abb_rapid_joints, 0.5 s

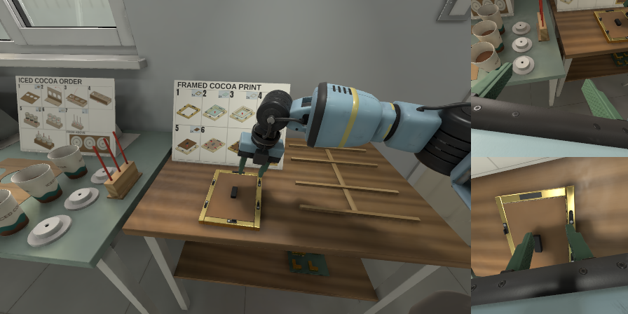R joints 133 44 -96 94 -90 75 73, 612 -219 78, 22 12 -97, -36 -91 -20, 50. L joints 41 65 23 133 -93 73 -9, 472 328 198, 67 -48 -56, -67 -72 -18, 110. Torso joints 275. Base. Camera 235 -31 431, 76 -28 -58, -35 -94 0
T_ROB_R: MoveAbsJ [132.9,43.6,-96.1,93.9,-90.0,75.1,73.4], vmax, fine, tool0;
T_ROB_R: g_MoveTo 49.9;
T_ROB_L: MoveAbsJ [41.5,64.7,23.3,133.3,-93.2,72.7,-9.5], vmax, fine, tool0;
T_ROB_L: g_MoveTo 110.0;
Set_torso [274.8];
Set_base [0.0,0.0,0.0];

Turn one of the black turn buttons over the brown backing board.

T_ROB_R: MoveAbsJ [127.9,46.0,-91.4,82.4,-77.0,74.8,53.8], vmax, fine, tool0;
T_ROB_L: MoveAbsJ [41.5,64.8,23.3,133.3,-93.2,72.7,-9.4], vmax, fine, tool0;
Set_base [-0.1,-0.1,0.0];
